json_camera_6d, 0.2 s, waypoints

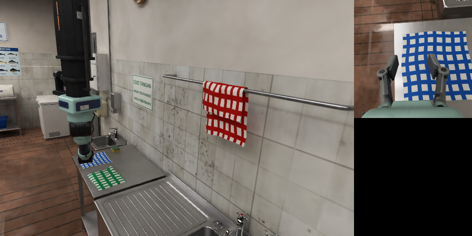R -852 284 1997, -42 49 77, 84 -11 53, 60. Base. Camera 985, 4 -96 -27
{"arm": {"position": [-0.852, 0.284, 1.997], "rotation": [-0.346, -0.866, 0.361, 0.840, -0.115, 0.530], "gripper": 0.060}, "base": [0.000, 0.000, 0.000]}

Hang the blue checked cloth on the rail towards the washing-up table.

{"arm": {"position": [-0.863, 0.325, 2.015], "rotation": [-0.351, -0.866, 0.357, 0.836, -0.117, 0.537], "gripper": 0.060}, "base": [0.000, 0.000, 0.000]}
